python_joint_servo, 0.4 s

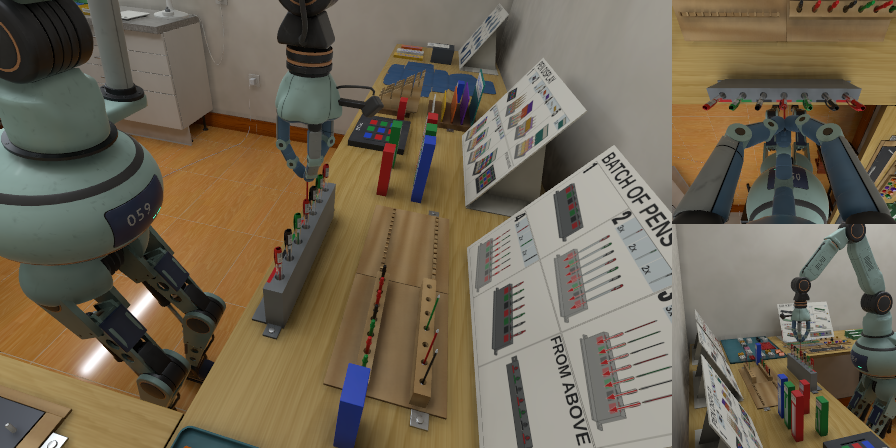R joints -2 14 118 0 41 122, 403 12 982, 0 0 -100, -50 -86 0, 0, tips 0 -7 146, 8 4 147, -7 4 147. Torso joints 287. Base. Camera 548 -459 1270, -15 77 -62, 97 24 6
arm.servo_j([-0.028, 0.242, 2.059, -0.004, 0.717, 2.130])
arm.gripper.move(0.000)
arm.move_thumb(0.000, -0.007, 0.146)
arm.move_index(0.008, 0.004, 0.147)
arm.move_middle(-0.007, 0.004, 0.147)
torso.move(0.287)
base.move(0.000, 0.000, 0.000)

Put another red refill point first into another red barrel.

arm.servo_j([-0.028, 0.326, 2.086, -0.004, 0.604, 2.130])
arm.move_thumb(0.000, -0.005, 0.145)
arm.move_index(0.006, 0.002, 0.146)
arm.move_middle(-0.004, 0.003, 0.146)
